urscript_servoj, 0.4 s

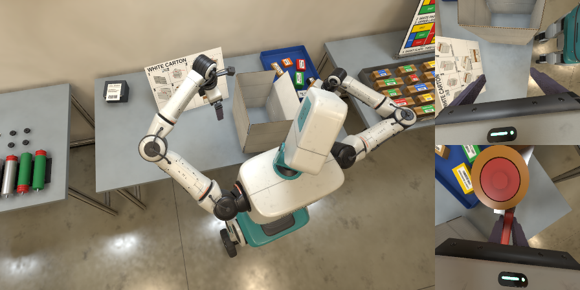R joints 129 87 -126 115 -90 88 89, 381 -431 150, 9 0 -100, -88 -48 -8, 22. L joints 121 33 -83 89 -63 103 -26, 442 116 398, 9 -15 -98, -100 -2 -9, 128. Torso joints 400. Base. Camera -105 342 1264, 38 -18 -91, -39 -92 1
servoj([2.2516, 1.5210, -2.1928, 2.0096, -1.5642, 1.5283, 1.5532]) # right
rq_move(211) # right
servoj([2.1115, 0.5699, -1.4444, 1.5503, -1.1051, 1.7961, -0.4561]) # left
rq_move(0) # left
set_torso([0.400])
set_base([0.000, 0.000, 0.0000])

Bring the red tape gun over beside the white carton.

servoj([2.0669, 1.5205, -2.2787, 2.1567, -1.7160, 1.3772, 1.6170]) # right
rq_move(255) # right
servoj([2.1112, 0.5704, -1.4446, 1.5513, -1.1055, 1.7957, -0.4561]) # left
set_base([0.000, 0.000, 0.0002])
